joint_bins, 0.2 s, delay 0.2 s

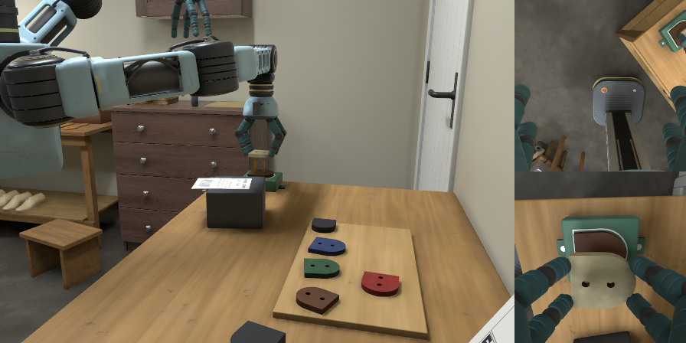R joints 97 14 -93 57 -84 92 -87, 584 -91 98, -1 0 -100, 64 -77 0, 47, tips 19 -31 131, 19 32 131, -19 32 131, -19 -33 131. L joints 140 5 -138 36 -30 111 -69, 528 158 385, 0 0 -100, 0 -100 0, 112, tips 19 66 131, 19 -66 131, -19 -66 131, -19 66 131. Torso joints 589. Base. Camera -64 -1004 335, 55 79 -25, 82 -57 0

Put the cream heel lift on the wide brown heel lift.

128 128 128 128 128 128 128 74 128 128 128 128 128 128 128 128 128 128 128 128 128 128 128 128 128 128 128 255 128 128 128 128 128 128 128 128 128 128 128 128 128 128 128 128
